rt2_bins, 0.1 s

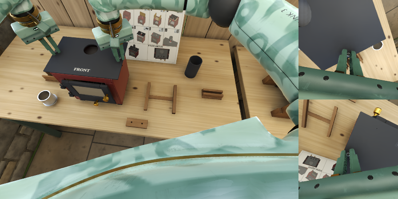R 496 -2 256, -1 0 -100, -23 97 0, 9. L 590 232 256, 0 0 -100, -40 91 0, 9. Base. Head -14 64. Camera 107 -15 654, 43 -11 -90, -25 -97 0

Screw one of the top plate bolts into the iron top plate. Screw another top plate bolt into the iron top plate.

0 128 128 128 128 127 88 255 128 128 128 128 128 88 255 128 128 128 128 128
